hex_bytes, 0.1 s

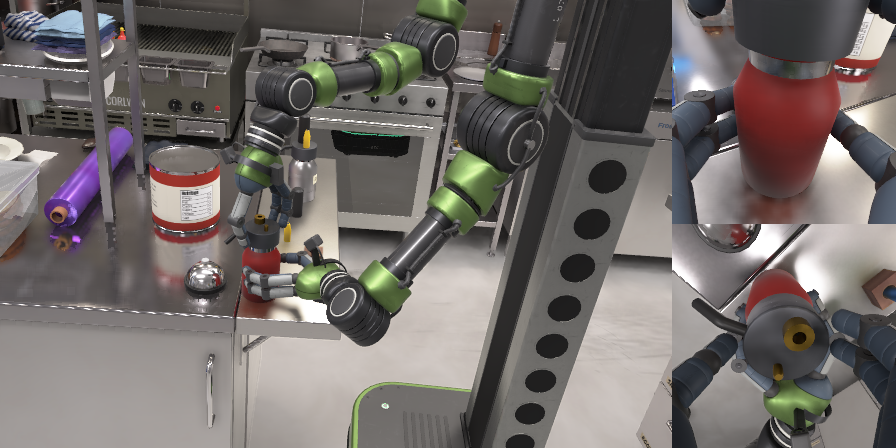R -81 517 917, 6 99 8, 57 -10 82, 68, tips 0 -43 145, 12 42 146, -12 42 146. L -75 595 915, -86 17 48, 48 0 88, 57, tips 0 38 145, 12 -37 146, -12 -37 146. Base. Camera 652, 4 48 88, 100 -9 0

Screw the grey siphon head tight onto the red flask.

800800800800800800731800800800800800800800800800800800800800800800A92800800800800800800800800800800800800
